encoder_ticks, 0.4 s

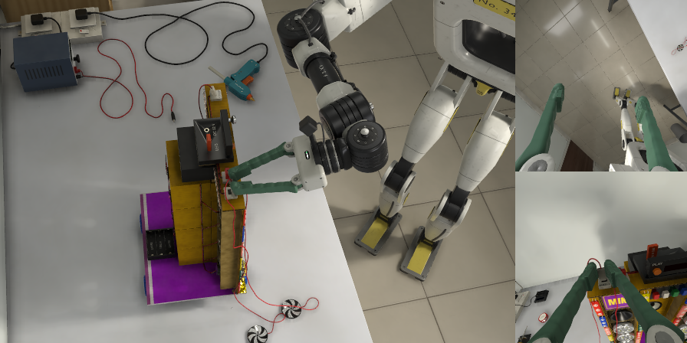R joints 101 17 -68 74 -7 -105 -92, 822 -295 547, 63 -72 -28, -76 -65 -3, 12. L joints 160 -1 144 49 -82 115 72, 567 477 713, 4 0 -100, 0 -100 0, 124. Torso joints 515. Camera 1373 29 1580, -48 -25 -84, -53 85 5
3199,2242,1270,2885,1970,855,998,12,3871,2034,3681,2608,1117,3361,2862,124,515

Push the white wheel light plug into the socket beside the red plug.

3195,2245,1263,2883,1971,862,1006,0,3872,2034,3681,2609,1116,3361,2862,124,515
